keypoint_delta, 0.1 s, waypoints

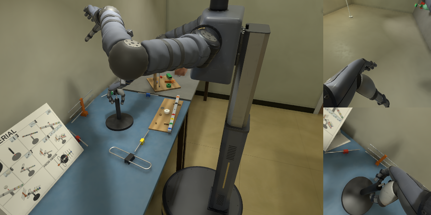R -239 652 1051, 0 100 0, -97 0 26, 37, tips 15 20 124, 24 73 125, 6 73 125, -10 40 63, -22 40 57. L -299 247 977, -71 61 35, -2 48 -88, 96, tips 15 12 123, 21 -106 124, 4 -106 125, -13 -107 122, -28 -104 102. Camera 792, 0 55 84, 100 0 0

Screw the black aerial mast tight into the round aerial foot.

R501500500495500535509501463t500500500i500500500m500500500r500500503l500500502 L500500500i500500500m500500500
